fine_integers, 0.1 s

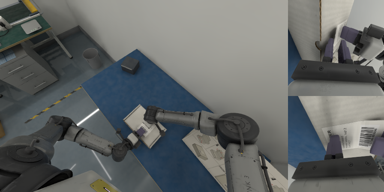R 379 70 89, 3 -1 -100, -96 27 -3, 0. L 295 93 96, 87 -24 -43, 42 -11 90, 16. Base. Camera 214 30 820, 37 21 -90, 48 -88 0
37884,6989,8935,-18908,24863,-370,0,29505,9250,9595,16824,12878,8065,1584,0,0,0

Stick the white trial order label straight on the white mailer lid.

37932,6895,8494,-18873,24859,-387,90,28614,9597,10221,16407,12285,8356,1629,-10,-6,-1
